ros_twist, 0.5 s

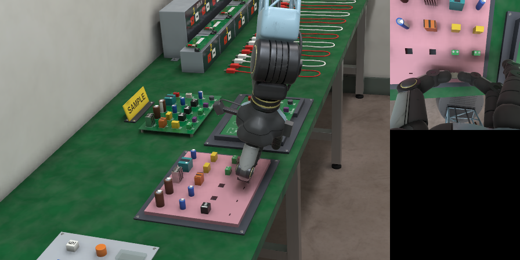R 482 266 16, 28 -6 -96, 18 -98 11, 12, tips 0 -20 157, 30 110 168, 0 16 160, -30 110 168. Camera -109 1329 736, 50 -74 -45, -85 -52 -9

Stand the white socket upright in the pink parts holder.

twist: {linear: {x: 0.002, y: -0.003, z: -0.007}, angular: {x: -0.09, y: 0.87, z: -0.04}}
gripper: {position: 0.000}
thumb: {thumb_x: 0.000, thumb_y: 0.000, thumb_z: 0.000}
index: {index_x: 0.000, index_y: 0.000, index_z: 0.000}
middle: {middle_x: 0.000, middle_y: 0.000, middle_z: 0.000}
ring: {ring_x: 0.000, ring_y: 0.000, ring_z: 0.000}
